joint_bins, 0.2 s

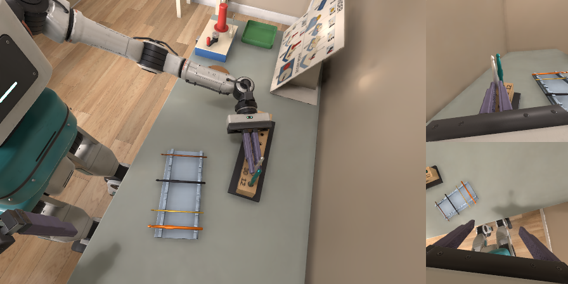R joints 118 67 -84 137 -60 97 -75, 280 -221 254, 4 9 -99, -52 -85 -10, 128. L joints 48 24 -35 46 -62 66 90, 651 103 84, 30 -92 -24, -95 -31 0, 9. Torso joints 344. Base. Camera 542 -174 678, -4 49 -87, 98 20 7

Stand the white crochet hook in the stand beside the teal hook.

128 128 128 128 128 128 128 255 128 127 128 126 128 129 126 37 128 128 128 128
